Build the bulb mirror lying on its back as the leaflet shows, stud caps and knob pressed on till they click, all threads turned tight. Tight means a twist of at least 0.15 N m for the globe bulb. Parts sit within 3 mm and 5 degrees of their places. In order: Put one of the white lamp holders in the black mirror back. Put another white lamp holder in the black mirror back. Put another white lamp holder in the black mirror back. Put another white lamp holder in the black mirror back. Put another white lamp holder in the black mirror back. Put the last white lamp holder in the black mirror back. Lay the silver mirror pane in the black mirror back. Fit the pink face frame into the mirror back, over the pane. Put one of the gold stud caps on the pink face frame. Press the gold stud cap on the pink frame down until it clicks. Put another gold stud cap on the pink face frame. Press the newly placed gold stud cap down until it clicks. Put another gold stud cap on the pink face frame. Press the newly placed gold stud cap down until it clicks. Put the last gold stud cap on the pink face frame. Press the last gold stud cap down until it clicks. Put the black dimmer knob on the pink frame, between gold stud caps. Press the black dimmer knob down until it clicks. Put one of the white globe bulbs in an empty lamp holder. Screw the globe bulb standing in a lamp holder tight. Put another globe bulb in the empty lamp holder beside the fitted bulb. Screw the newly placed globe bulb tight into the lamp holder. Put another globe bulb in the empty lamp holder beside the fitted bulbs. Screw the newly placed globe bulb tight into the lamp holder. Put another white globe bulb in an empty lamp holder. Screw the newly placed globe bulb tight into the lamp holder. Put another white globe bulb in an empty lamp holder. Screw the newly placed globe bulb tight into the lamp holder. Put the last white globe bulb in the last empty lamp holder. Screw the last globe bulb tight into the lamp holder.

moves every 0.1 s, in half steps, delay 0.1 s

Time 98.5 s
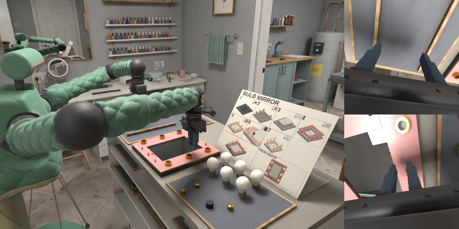C520 R520626473500600501553501415024e439561372 L453611572500600500553500415078e390579679

R500498391498500499504
R499498392
R499498392498500499504
R497498392
R498502396e465554459
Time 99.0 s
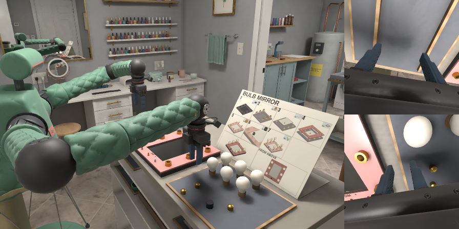C520 R520626444500600501553501415032e425576356 L453611572500600500553500415078e390579679

R498508422e479544474
R498512447e490530486
R498506474
R496500492498500499503
hold
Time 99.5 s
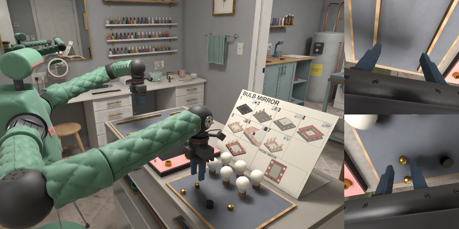C520 R520629428500600501553500415032e420584350 L453611572500600500553500415078e390579679

hold
hold
hold
hold
hold
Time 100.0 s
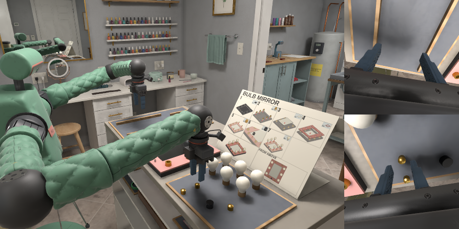C520 R519629428500600500553500415035e420584350 L453611572500600500553500415078e390579679

R498518499
R498540499
R498548499
R497538501
R497520501
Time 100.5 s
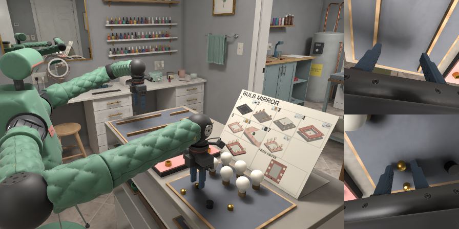C520 R520638428500600500553500415035e420587350 L453611572500600500553500415078e390579679

hold
hold
R496494501500500500474
hold
hold
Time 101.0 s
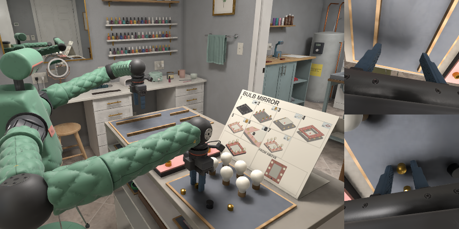C520 R520639428500600500553500415027e420587350 L453611572500600500553500415078e390579679

hold
hold
hold
R497492501
R491470508
R481448519
